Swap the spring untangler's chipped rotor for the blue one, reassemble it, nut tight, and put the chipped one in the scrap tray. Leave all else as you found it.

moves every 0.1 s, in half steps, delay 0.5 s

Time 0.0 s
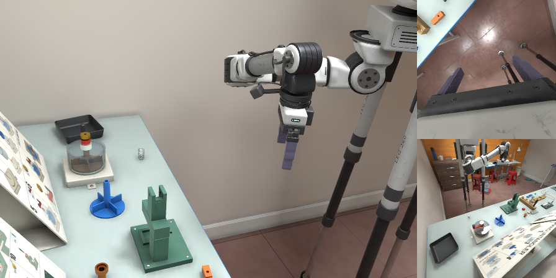C529 R552625464500600501505499600110e529603542

hold
B503499503
B511495511
B523490521
B535485532
B545481541
B553478549
B559475555
B563474558
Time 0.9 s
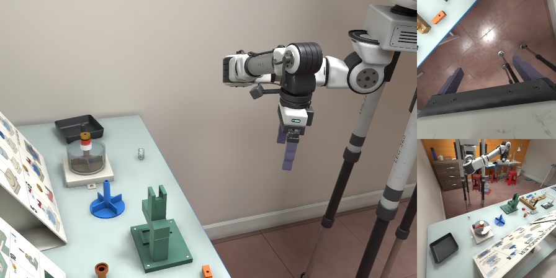C529 R551625462499600501502499600110e524603540

B563474559
B562476557
B558477554
B552479548
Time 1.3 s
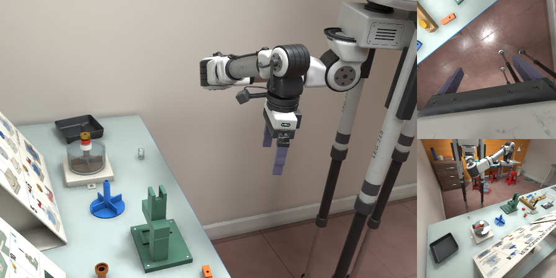C529 R543625456499600501491499600110e511603532

B543482541
B533486532
B522490521
B511495510
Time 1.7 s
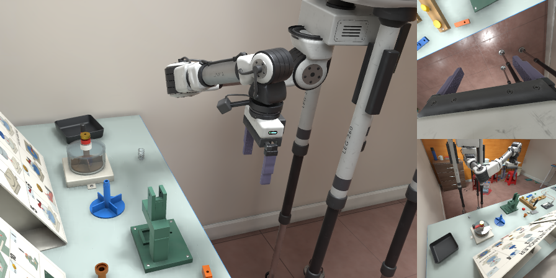C529 R531625445499600501473499596110e484602511

hold
hold
hold
hold
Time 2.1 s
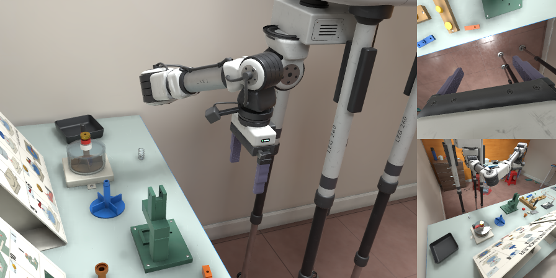C529 R527625437500600501464499593110e473603499

hold
hold
R479498516499504498460e484480534
R456496535499508498460e467452574
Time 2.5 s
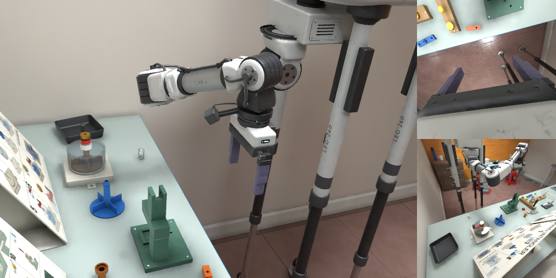C529 R527625437499600501463499593110e473603499

R430496554497514499460e462432610
R420494564500518500460e466422631
R413494568500522500460e480414639
R412496571500524500469e493432633
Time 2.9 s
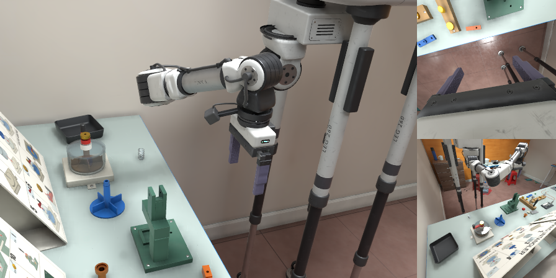C529 R527625437499600501463499593110e473603499

R411496572500526500500e503450627
R410498570500528500500e511460621
R410498570500530500500e515480609
R410498570500532500500e517500596
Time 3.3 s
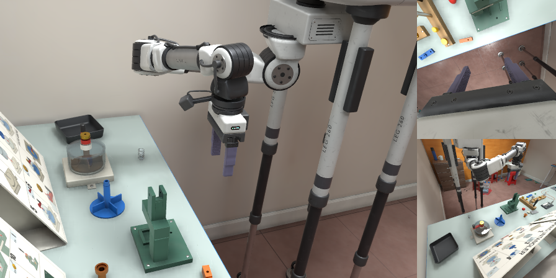C529 R510624451500600500476500597070e465586526

R411498572502532499500
R411500572501532502500
R412500571501534502500
R411500569500534500500e526506569
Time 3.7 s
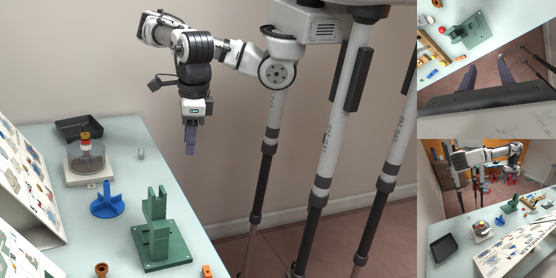C529 R492624466500600499495501600046e467578551

R410502570500534500500e527504564
R410504570501534502500e526504555
R412504571501532502500e524506549
R412506571500530500500e522508541
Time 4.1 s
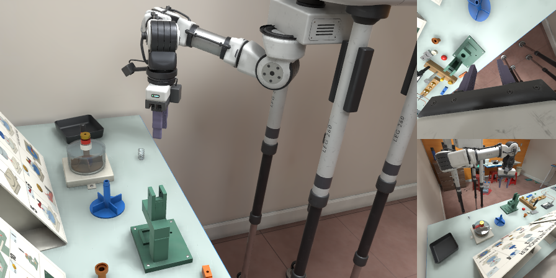C529 R474623480500600500519500598046e471581569

R411508572500530500500e519506533
R412510571500530500500
R411512569501528502500
R413516568501524502500
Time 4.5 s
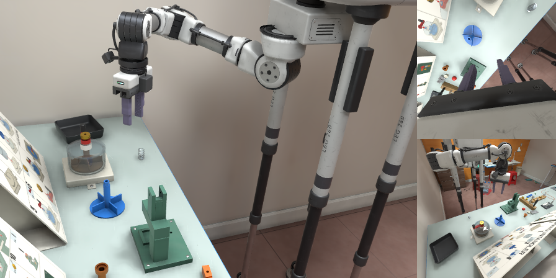C529 R455624495500600500542500591046e477582581

R415524567501522502500e504512509
R421532563500520500500e502512506
R440538548500514500500e499516503
R465538530501508502500e499518503
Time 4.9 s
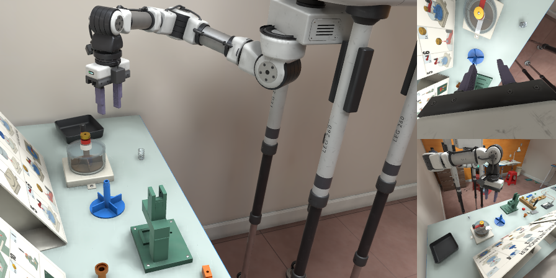C529 R437626510500600500560500580046e480584587

R484524513501504502500e502508503
Re500502500
hold
hold
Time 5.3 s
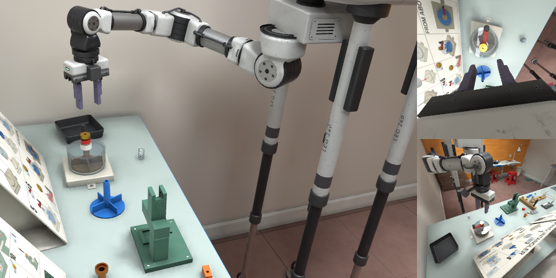C529 R422632522501600500570500571046e481587589

hold
hold
R500522496
R502544492
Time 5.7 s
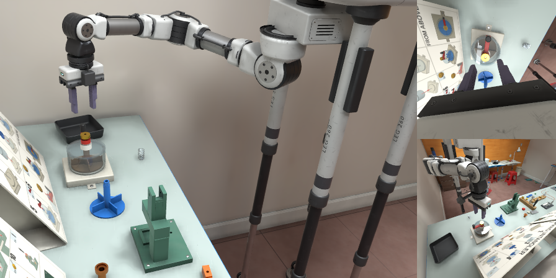C529 R420635524501600500572500570046e481588589

R502558489
R502560489e497526502
R502560492e497526499
R501558494e500524500
R501548497
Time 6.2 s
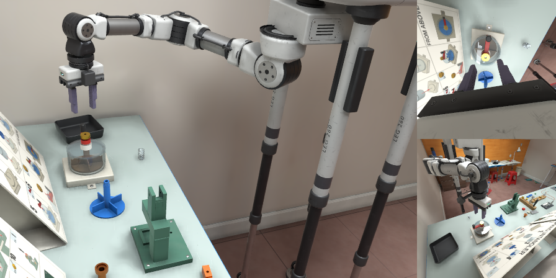C529 R420636524500600500571500570046e481589589

R500530500
R500514500
hold
hold
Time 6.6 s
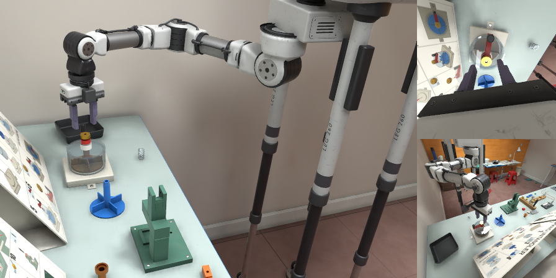C529 R420648522500600500571500570046e480595589

hold
R502500499500500500460
R502500499500500500460
R500500500500500500460
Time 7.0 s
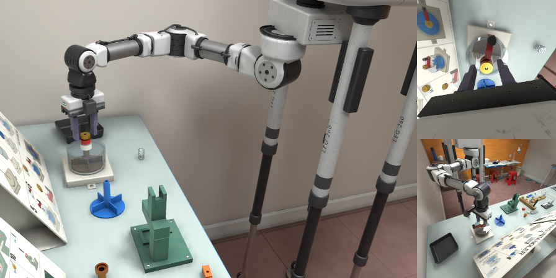C529 R420656521500600500571500570046e480599589

R498500501500500500464
hold
hold
R500500500500476500500
R500500500501432502500
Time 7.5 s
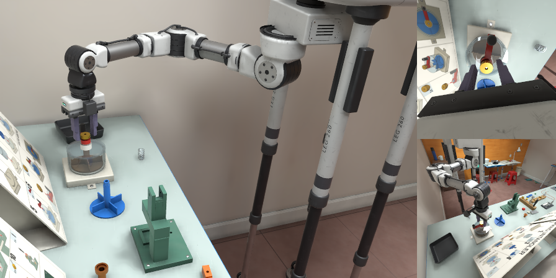C529 R421656521500600500571500570029e480599589

R500500500501398502500e501494502
R500500500501384502500
R500500500501382502500e501492502
R499500503501382502500
